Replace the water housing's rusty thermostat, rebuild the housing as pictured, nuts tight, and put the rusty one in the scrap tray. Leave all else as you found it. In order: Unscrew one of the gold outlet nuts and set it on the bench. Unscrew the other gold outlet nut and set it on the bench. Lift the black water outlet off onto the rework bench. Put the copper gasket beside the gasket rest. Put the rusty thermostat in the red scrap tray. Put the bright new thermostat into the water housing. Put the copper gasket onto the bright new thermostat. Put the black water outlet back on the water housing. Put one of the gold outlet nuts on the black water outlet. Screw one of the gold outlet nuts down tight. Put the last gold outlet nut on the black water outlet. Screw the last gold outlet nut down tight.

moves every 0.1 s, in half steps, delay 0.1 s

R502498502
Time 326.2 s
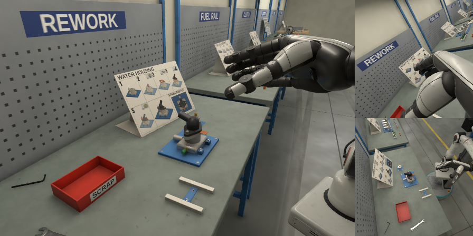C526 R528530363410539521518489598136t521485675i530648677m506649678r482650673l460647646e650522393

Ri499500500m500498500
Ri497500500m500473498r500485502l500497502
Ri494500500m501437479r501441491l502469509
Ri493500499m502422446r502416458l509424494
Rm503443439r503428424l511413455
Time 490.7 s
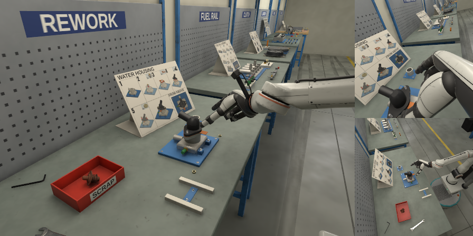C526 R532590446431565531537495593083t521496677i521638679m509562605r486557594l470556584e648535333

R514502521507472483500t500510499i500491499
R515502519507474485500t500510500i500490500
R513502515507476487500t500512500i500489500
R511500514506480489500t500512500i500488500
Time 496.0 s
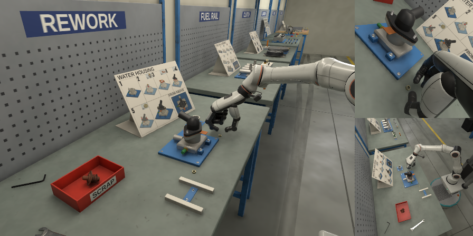C526 R550626476500600500402500520011t524544655i525590656m509562605r486557593l470556584e620543380

R496522497
R500518498
R501510496
hold
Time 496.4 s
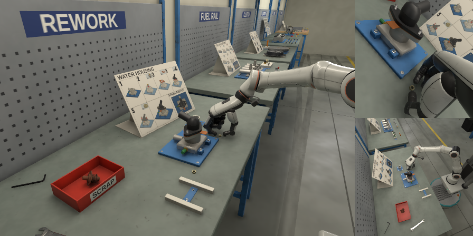C526 R549631476500600500402500518011t524544655i525589656m509562605r486557593l470556584e619544382

hold
R502502498t501502500i500499501
Rt500505500i500496501
hold
Ri500496501
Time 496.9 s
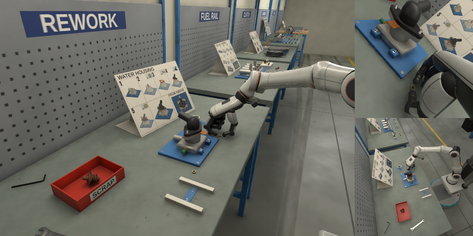C526 R549631476500600500402500518007t524547655i525587656m509562605r486557593l470556584e619544381

Rt500502500i500496501
Rt500502500i500496501
Rt500503500i500496501
Rt500504500i500496501
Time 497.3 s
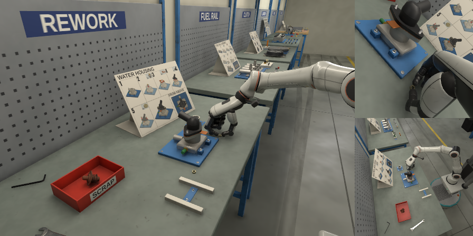C526 R549631476500600500402500518001t524550655i526582656m509562605r486557593l470556584e619544381

Rt500504500i500496501
Rt500500499i500499500
Rt501502498i501498499m500500497r500501497l500500497
Ri501498498m500499495r500500496l501500496
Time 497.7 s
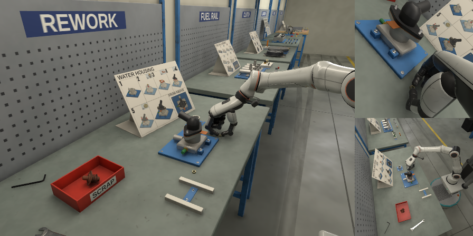C526 R549631476500600500402500518000t524551655i526580656m509562604r486557593l470556584e619544381

Rt501504499i501497499r500500496l501501496
Ri500497499m500500495r500500496l501501496
Rm500500496r500501496l501501497
Rm500500496r500501496l500501497
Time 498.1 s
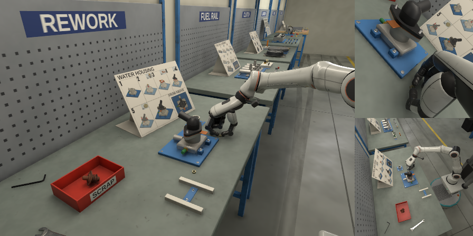C526 R549631476500600500402500518000t524552654i526580656m509562599r486557588l470557579e619544381

Rm500500496r500501496l500501497
R500500498
R500488498m500501496r500501497l500501497
R500472498
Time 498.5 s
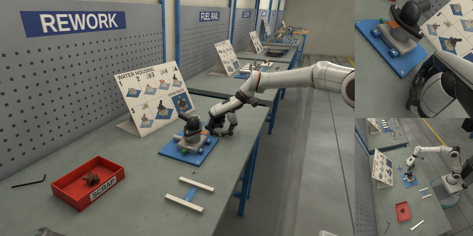C526 R549630476500600500402500518000t524552654i526580656m509562594r486558583l469558575e619544381

R500458498m500501498r500502498
R500450498
R496448497500502500500
R493446495
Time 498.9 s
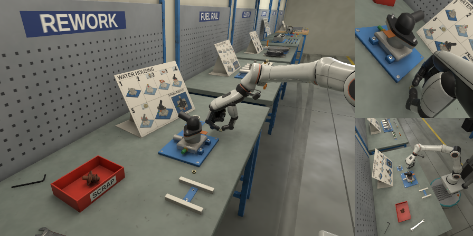C526 R548620476500600500402500519000t525552655i526580656m509563592r486560582l469559574e619543379

R486442489500504500500
R476434485500506500500
R467428479500508500500
R460424476500508500500
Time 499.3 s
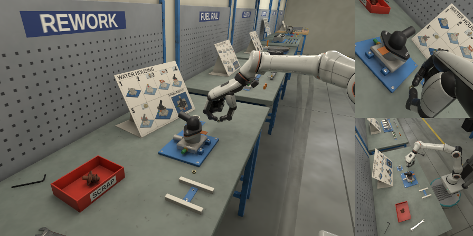C526 R544608473500600500402500522000t525552655i526580656m509563592r486560582l469559574e619542377

R456434473500508500500
R455448471500506500500
R453472471500504500500
R453492471
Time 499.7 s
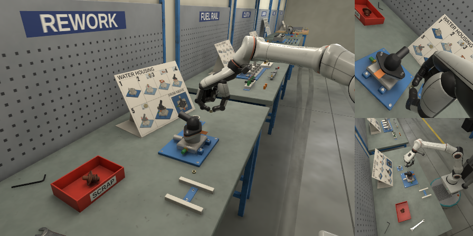C526 R534595468500600500404500527000t525552655i526580656m509563592r486560582l469559574e617541374

R458504474
R470506478
R484504487
R495500495
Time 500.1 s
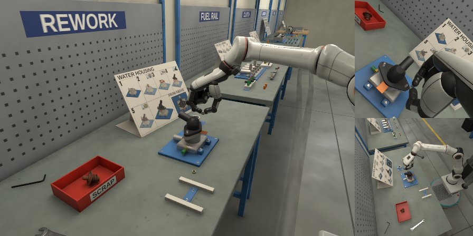C526 R526596462500600500404500528000t525552655i526580656m509563592r486560582l469559574e615541372

hold
hold
R494506499
R485516501
R482522501
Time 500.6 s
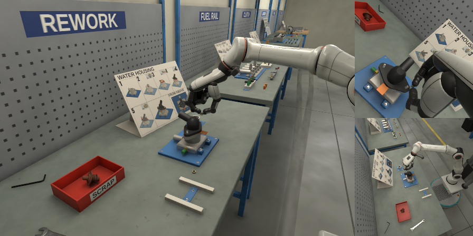C526 R525597463500600500404500528000t525552655i526580656m509563592r486560582l469559574e615541372

R485520501
R492518498
R500514498
R502510498
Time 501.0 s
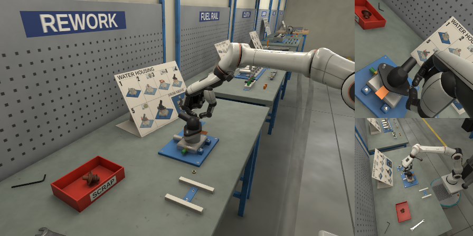C526 R521602463500600500404500527000t525552655i526580656m509563592r486560582l469559574e613542374

R502508498
hold
hold
Rm500500501r499500501l501500501
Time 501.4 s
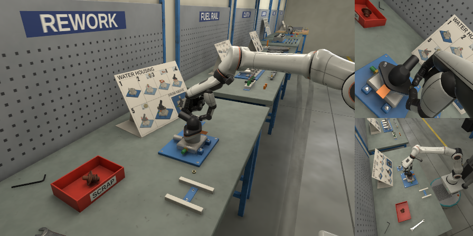C526 R521604463500600500404500528000t524552655i526580656m509563592r486560582l469559574e613542374

Rt500502499i500498499m500500502r499499502l501499502
Rm500499503r500499503l501499503
R502500500m500499503
R502502500500504500500m500500503r500500502
R502504498500524500500
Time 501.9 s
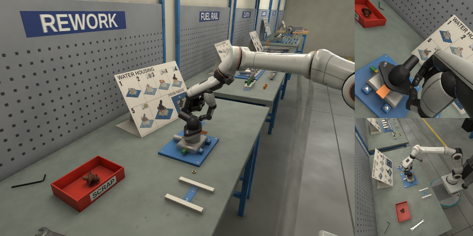C526 R521604463500600500404500528000t524552655i526580656m510562594r486559585l470558576e613542374

R503502496500542500500
R503502496500550498500
R503502496502552498500
R503502496502552498500i500497499
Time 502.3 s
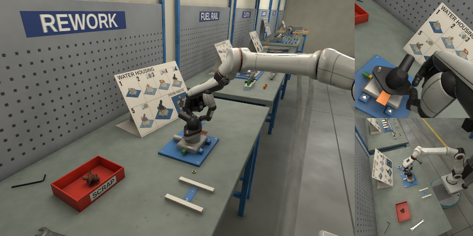C526 R522605463500600499415500552000t524552654i526580656m510563596r486559585l470558577e615539368

R503502496502548498500i500498500
R501502496502530498500t500501500i500499500
Rt500499500i500501500
R500502498i500502500
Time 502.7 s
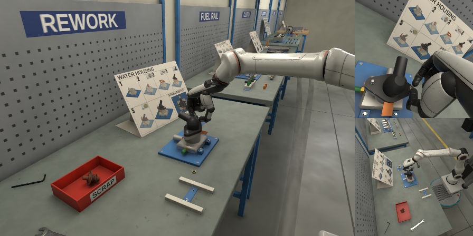C526 R522604463500600500436500577000t523552654i526579656m510563596r486559585l470558577e616538363

Rt501497500i500503500
Rt500497500
Rt500498500
Ri499502500m500500503r500499502l500499502
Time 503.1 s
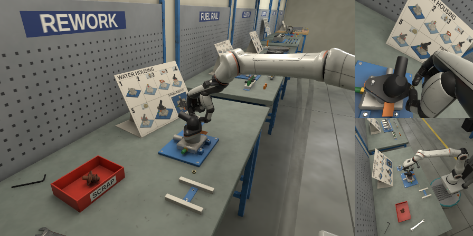C526 R522605463500600500436500577002t524549654i526582656m510563596r486559585l470558577e616538363

R502498498500498500500m500498505r500498504
R500498498500492500500m499498505r500499506l500499502
R500498500500482500500t501500500m499499505r500498504l500500502
R500498500500466502500r500500503l500500502
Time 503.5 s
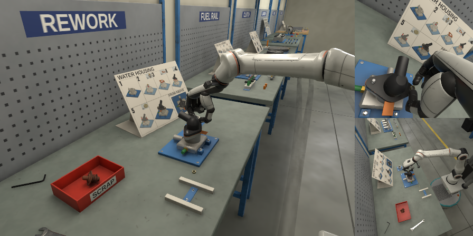C526 R522605462501600500433500574003t524548654i525584656m509561601r486557590l469556579e616538363

R500496500500454502500m500501503r500500503l501500502
R500496500500448502500m500501502l501500502
R500496500498450502500m500501502l501500502
R502498500498462502500l500500502
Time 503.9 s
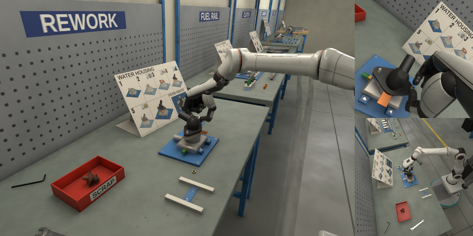C526 R522605463501600501409500542003t525548654i525585656m509561604r486557594l470556582e614540370

R500498500498476502500
R500498498498488502500l500499502
Rl501499501
hold
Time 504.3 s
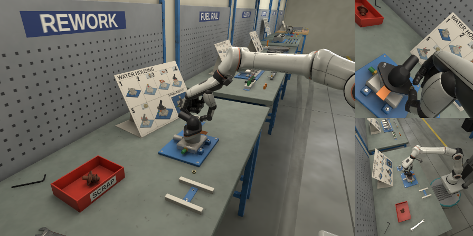C526 R521605463500600500405500531003t525548654i525585656m509561605r486557594l469556584e613541373

hold
R508498512500500500500
R512498525
R502500521
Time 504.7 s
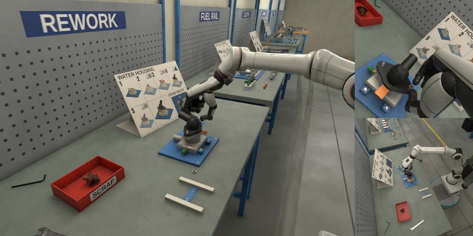C526 R523605466500600500405500531003t525548654i525585656m509561605r486557594l470555584e613542374

R486498508
R484498487
R489496471
R491498464
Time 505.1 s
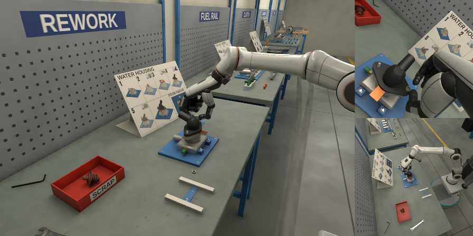C526 R520605466500600500405500531003t522548654i525585656m509561605r486557594l470555584e611543376

R491498462
R508500469t505504499
R528500483t503505499
R529498506t501502500
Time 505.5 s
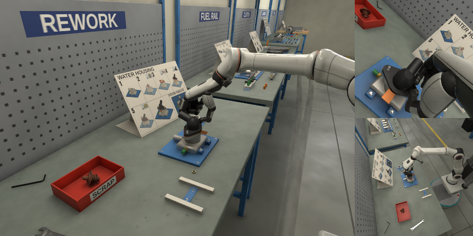C526 R521605459500600500405500531003t525548655i525585656m509561605r486557594l470555584e614540371

R518496522t499500500
R516498536i500499500
R517500540
R495502527i500497499
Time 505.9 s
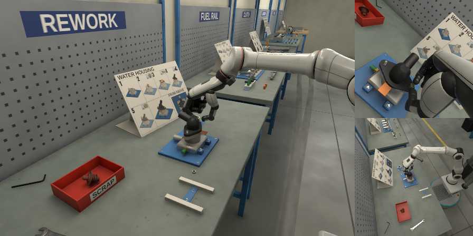C526 R524604464500600500405500531003t525549654i525586657m509562605r486557594l470555584e614540372

R473500513
R473498491i500499500
R485498475
R490496466
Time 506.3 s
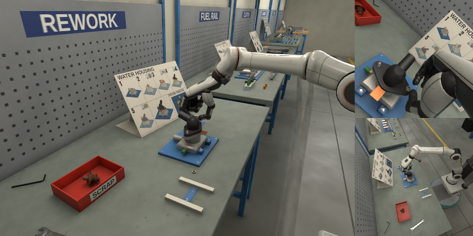C526 R520605465501600500405501531005t522547655i525585657m509562605r486557594l470555584e612542375

R491496462
R508498469t503504499
R526500483t503504499
R529498506t501501500
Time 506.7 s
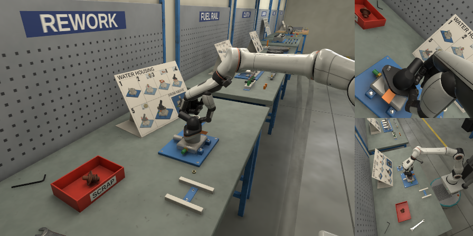C526 R522605459500600500405500531003t525549655i525585657m509562605r486557594l470555584e615540369

R520498524
R516500536t499499500
R517500540
R495500526i500497499
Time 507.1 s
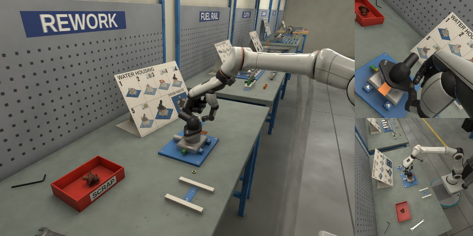C526 R525605465500600500405500531004t525549655i525585657m509562605r486557594l470555584e614541373

R473500511
R473500493
R485498475
R490496466
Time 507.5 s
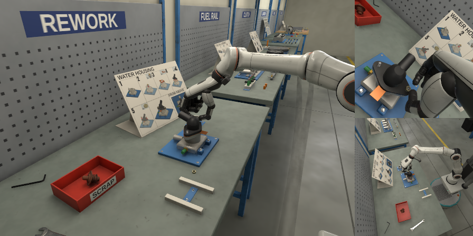C526 R520605465501600500405501531006t522546655i525585657m509562605r486557594l470555584e612542375

R491496464t503503499
R508498471t503504499
R528500483t502505499
R530498504t501502500
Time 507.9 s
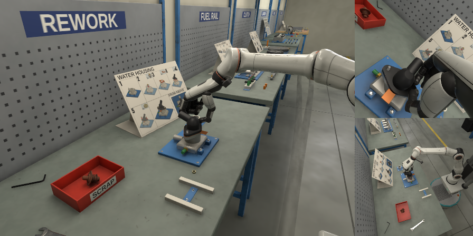C526 R521605459500600500405500531003t525548655i525585657m509562605r486557594l470555584e614540371

R520498522t499500500
R516500536i500499499
R519500540i500498499
R512500521i500497499
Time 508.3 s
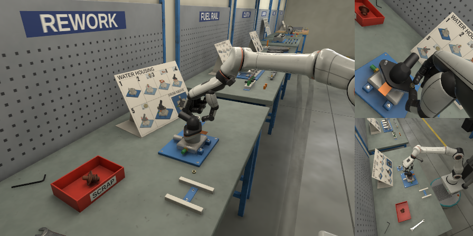C526 R525605465500600500405500531003t524549655i525586657m509562605r486557594l470555584e614541373

R505498505
Ri500499500
hold
R498498500
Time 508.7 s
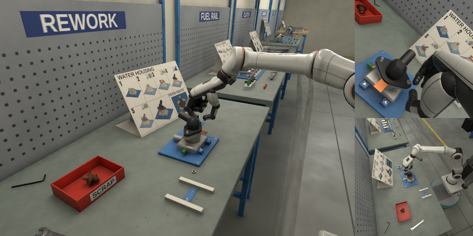C526 R525605466500600500405500531003t524549655i525585657m509562605r486557594l470555584e614541374

R485498505
R470500507
R473500493
R485498475
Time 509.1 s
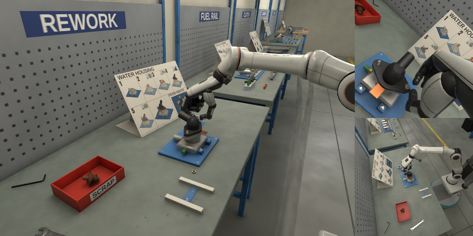C526 R520605466501600499405501531003t523548655i525585657m509562605r486557594l470555584e611543376

R491496464t501500500
R491496462t504502499
R508498471t504504499
R528500483t503505499
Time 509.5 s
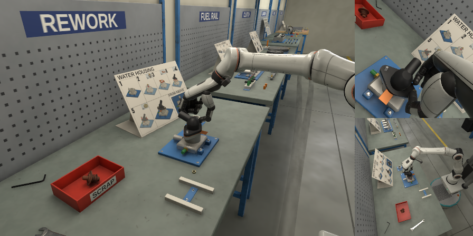C526 R519605460500600500405500531005t524546655i525585657m509562605r486557594l470555584e613541372

R529498506t501502500
R520498522t499500500
R516500536t499499500
R516500542
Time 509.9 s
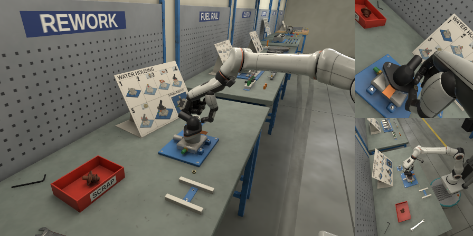C526 R523605462500600500405500531004t525549655i525587657m509562605r486557594l470555584e614540372

R495500527
R473500513
R473498491
R485498475
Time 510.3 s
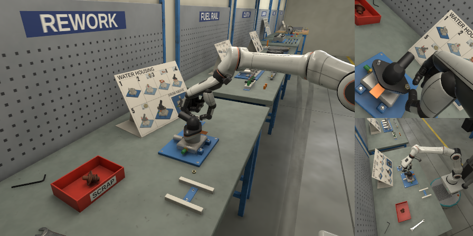C526 R520605466501600499405501531004t524548655i525585657m509562605r486557594l470555584e611543376

R490496466
R493496464t503503499
R508498469t504504499
R526502481t503505499
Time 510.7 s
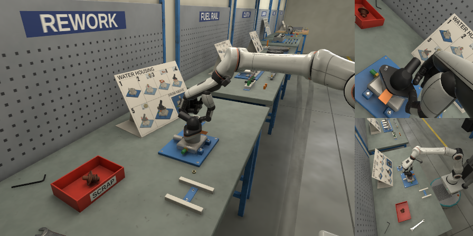C526 R520605459500600500405500531004t524548655i525585657m509562605r486557594l470555584e614540371

R529498506t501502499
R520498524t499500500
R516498536t499499500
R517498540
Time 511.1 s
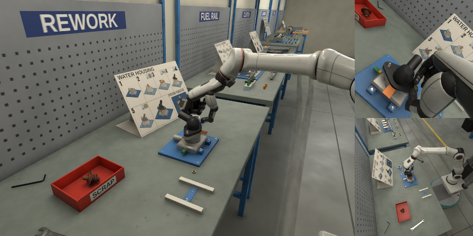C526 R523605461500600500405500531003t525550654i525587658m509562605r486557594l470555584e615540370

R495500527
R473500513i500498499
R473500491i500499500
R485498475
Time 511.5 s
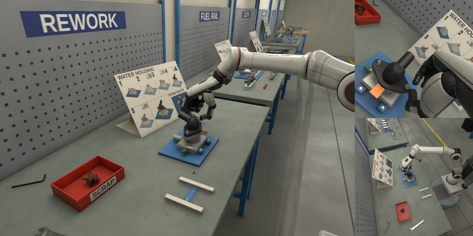C526 R521605467500600499405501531003t525549655i525585657m509562605r486557594l470555584e612543376

R490496466
R491496464
R508498471t503504499
R526500481t503505498
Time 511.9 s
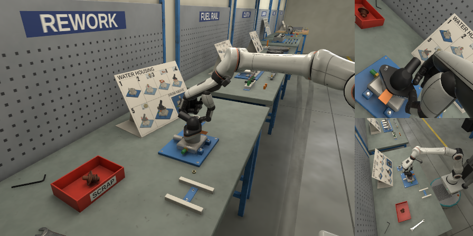C526 R520605460500600500405500531004t524548655i525585657m509562605r486557594l470555584e614540371

R530498504t501502499
R520498522
R516500536t499499500
R516500542
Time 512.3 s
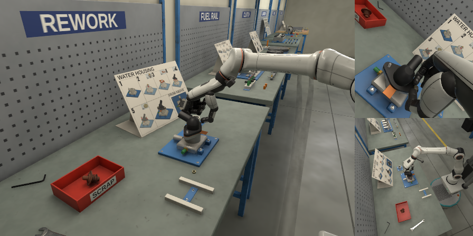C526 R523605461500600500405500531003t525550654i525587658m509562605r486557594l470555584e615540370

R497500528i500497498
R473500513i500499499
R473498493
R485498475
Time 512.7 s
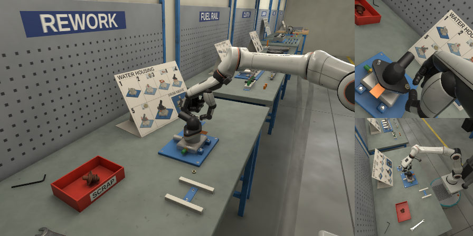C526 R520606466501600499405501531004t524548654i525585656m509562605r486557594l470555584e611543376

R490496466t501501500
R491498464
R508498471t503504499
R528500481t503505499
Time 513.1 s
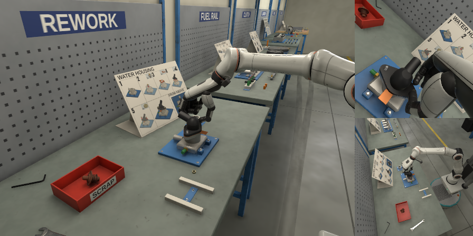C526 R520605460500600500405500531004t524548655i525585656m509562605r486557594l470555584e613540371

R530498504t501502500
R520498522
R516498536t499499500
R518498542
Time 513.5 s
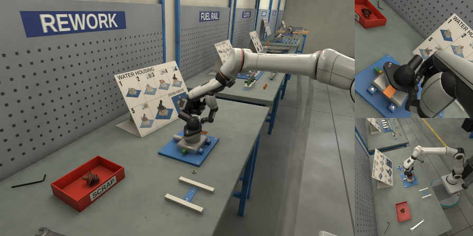C526 R523605462500600500405500531004t525550655i525587657m509562605r486557594l470555584e614540371

R512500523
hold
R502498498
hold
R500498500
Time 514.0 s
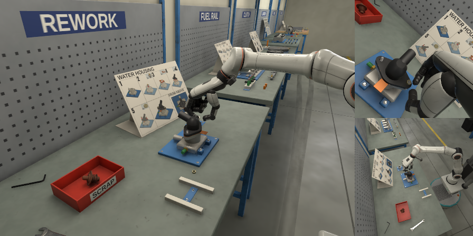C526 R525605466500600500405500531003t524549654i525585657m509562605r486557594l470555584e614541374

R485498503
R471498505
R473500493
R485498475
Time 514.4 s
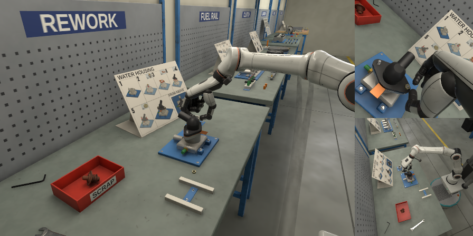C526 R520606466501600500405501531004t524548655i525585657m509562605r486557594l470555584e611543376

R490496466
R491496462t503503499
R508498471t504504499
R526500483t503505499
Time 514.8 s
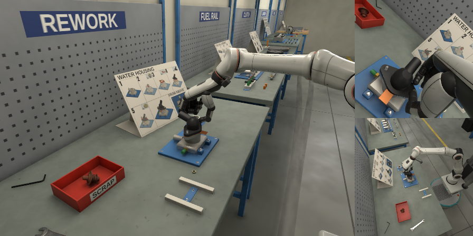C526 R520605459500600500405500531004t524548655i525585657m509562605r486557594l470555584e614540371

R529498506t501502500
R520498522t499500500
R516500534t499499500
R515500539
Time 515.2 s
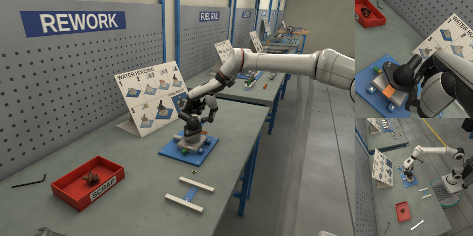C526 R524605463500600500405500531004t525550654i525587657m509562605r486557594l470555584e614540372

R495500527500500500500i500497499
R475500514
R473498491i500499500
R485498473
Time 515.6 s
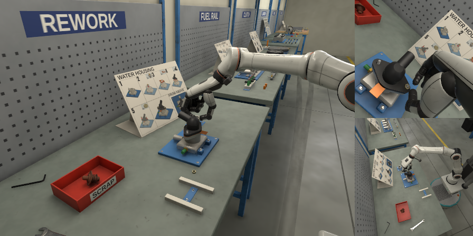C526 R521606467500600500405500531003t525549654i525585656m509562605r486557594l470555584e612543376

R490496466
R491498464
R508498471t503504499
R526500483t503505499
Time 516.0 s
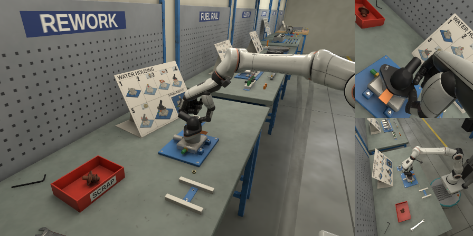C526 R520606459500600500405500531004t524548655i525585657m509562605r486557594l470555584e614540371

R530498504t501502500
R520498522t499500500
R516500536t499499500
R516500542
